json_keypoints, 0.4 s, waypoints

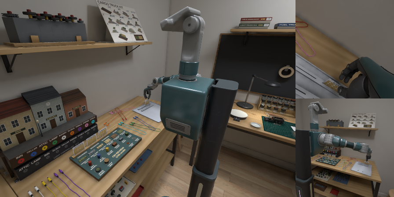R 592 -574 92, 0 -1 -100, 99 -14 0, 13, tips 15 33 125, 24 60 126, 7 61 125, -10 40 66, -22 39 60. Base. Camera -114 581 680, 48 -78 -40, -85 -53 2
{"arm": {"points": [592.1, -573.0, 211.8, 575.6, -571.6, 91.8, 608.5, -576.3, 91.9], "thumb": [15.1, 32.5, 124.6], "index": [24.1, 60.5, 125.8], "middle": [6.7, 61.0, 125.4], "ring": [-10.0, 40.4, 65.7], "little": [-21.7, 38.9, 59.6]}, "base": [0.0, 0.0, 0.000]}

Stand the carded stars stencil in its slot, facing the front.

{"arm": {"points": [593.0, -573.3, 187.8, 576.4, -572.1, 67.9, 608.7, -576.6, 67.8], "thumb": [15.2, 32.9, 124.6], "index": [24.1, 60.6, 125.8], "middle": [6.7, 60.1, 125.3], "ring": [-10.2, 40.4, 64.7], "little": [-21.9, 40.0, 58.3]}, "base": [-0.1, -0.9, 0.000]}
